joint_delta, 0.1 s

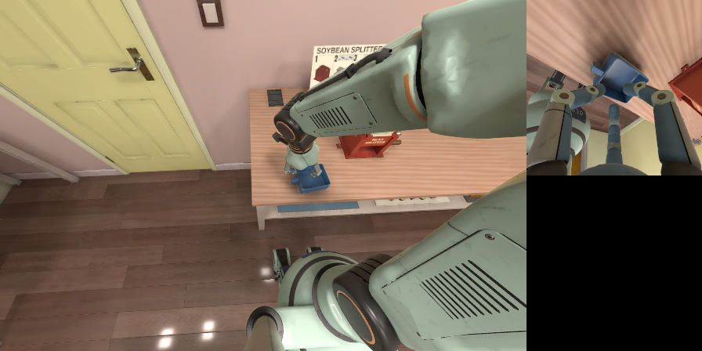R joints -22 1 131 -27 45 117, 313 59 116, 7 -26 -96, 25 -93 27, 32, tips 0 -24 146, 21 12 147, -21 12 146. Torso joints 271. Base. Camera 36 207 620, 46 -2 -89, -5 -100 0

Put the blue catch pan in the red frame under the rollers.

R489528501475497597499t500500500i500500500m500500500 B500500500
